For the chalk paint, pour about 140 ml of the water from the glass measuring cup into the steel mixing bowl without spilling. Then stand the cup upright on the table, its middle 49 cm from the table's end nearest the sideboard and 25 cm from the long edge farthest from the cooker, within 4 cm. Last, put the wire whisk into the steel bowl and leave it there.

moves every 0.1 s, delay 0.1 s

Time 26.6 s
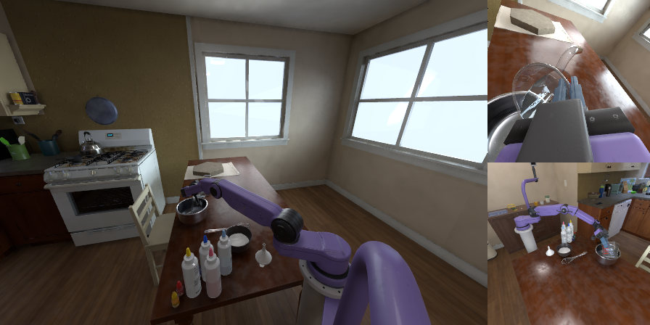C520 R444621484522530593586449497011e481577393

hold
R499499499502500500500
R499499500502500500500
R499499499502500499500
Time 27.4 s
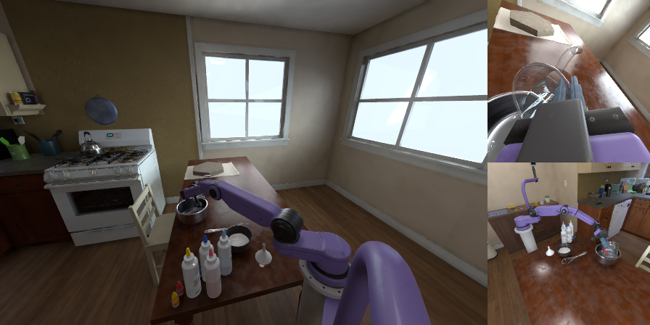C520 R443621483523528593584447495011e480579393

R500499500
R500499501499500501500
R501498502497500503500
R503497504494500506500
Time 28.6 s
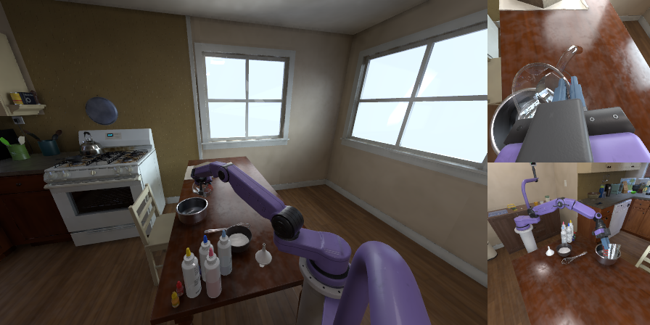C520 R448620489508566575596475511011e490562402

R503505505487501512500
R502506504486500512500
R502506503487500512500
R501508502487500511500
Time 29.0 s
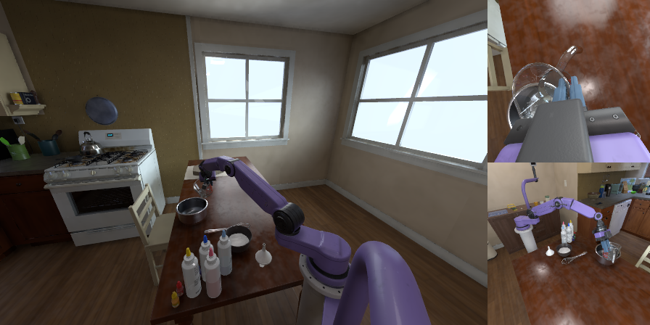C520 R449623491496581558599495514011e496561409

R500508501488500510500
R500506501491500508500
R499504500494500506500
R500502500496501504500
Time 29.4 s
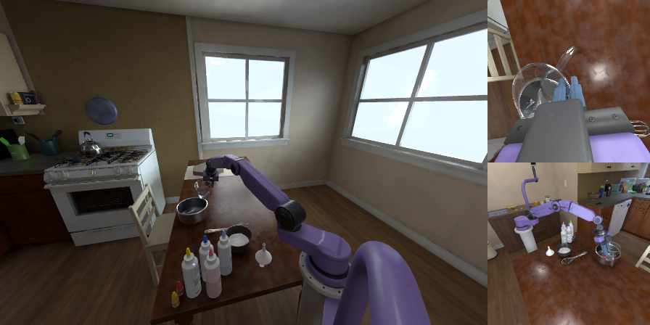C520 R450627492484589542598511514011e501563416

hold
hold
R500498501500500501500
hold
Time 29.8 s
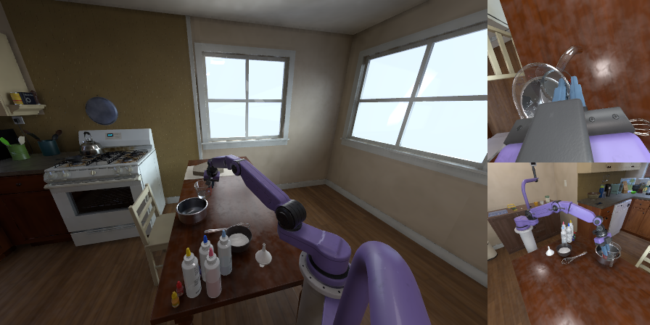C520 R450628492482590539598515513011e501564417

R505498500499499502500
R510499500500497502500
R518499501500496501500
R524500500500495500500
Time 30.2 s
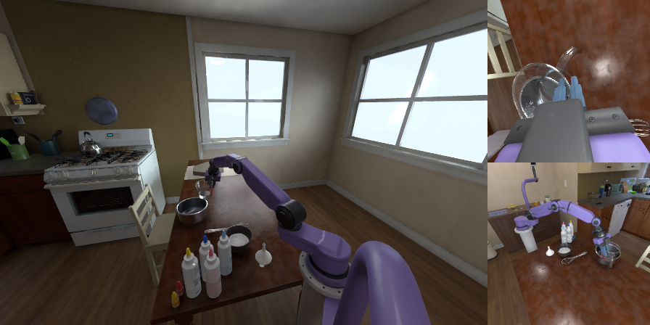C520 R452628492480590538598516515011e503561418

R534501501500493500500
R541503500500491501500
R546504500500490501500
R548505500500490500500
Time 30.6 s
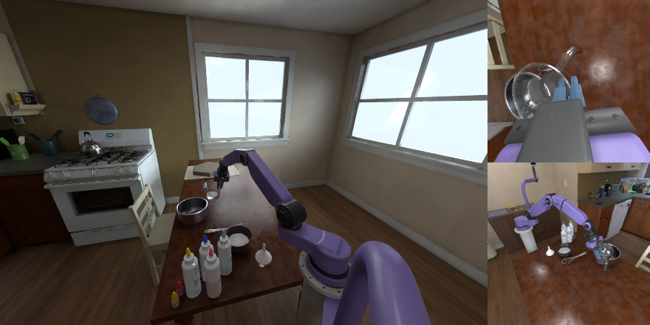C520 R466629492476590536595516526011e512551419

R549505501500490500500
R549506501500489501500e529490508
R548508500500489501500e529494508
R547510499499489500500e529495510
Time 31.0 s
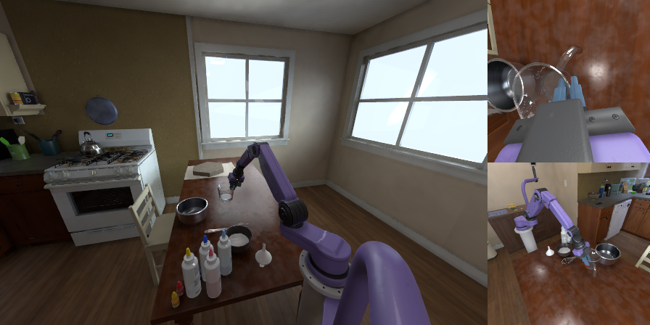C520 R488632493470590532590516540011e525544422

R548511500500489500500e530498512
R548512500500489501500e530501513
R547514499500490501500e530504513
R546515500500490500500e530506514
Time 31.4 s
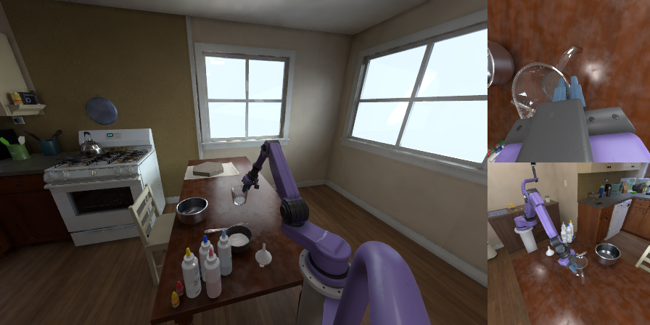C520 R509638493465590526582516555011e538543427

R544517500499490500500
R540520499499491500500
R530523499500494501500
R518524500500496501500
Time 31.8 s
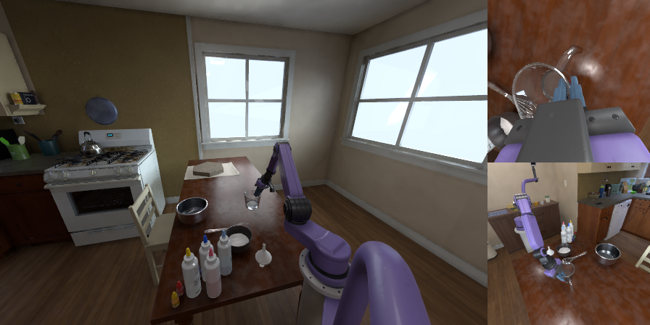C520 R528646493463590521573515566011e551547433

R509521500
R505515500
R502510499
R501506499
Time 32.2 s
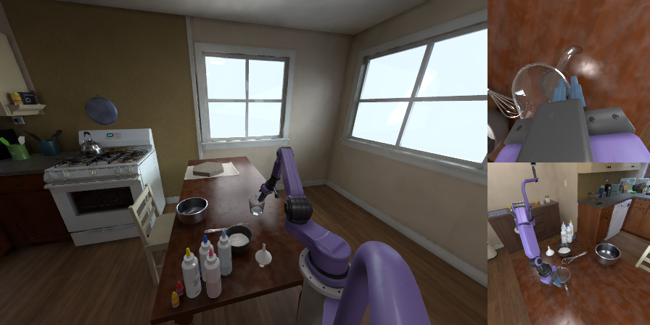C520 R534656493462590520571515569011e555554437

R500503499
R499499500499499501500
hold
R500499500
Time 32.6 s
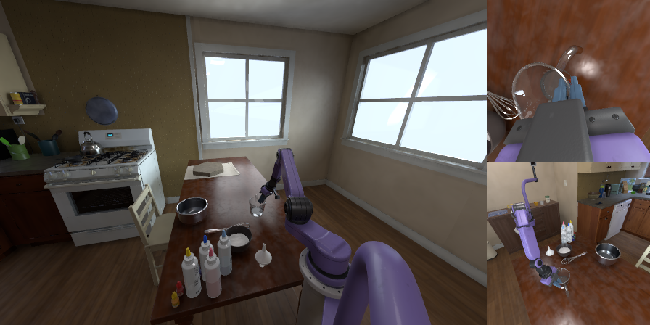C520 R534658493462590519571515569011e555556438

hold
hold
R500501500500500500533
hold
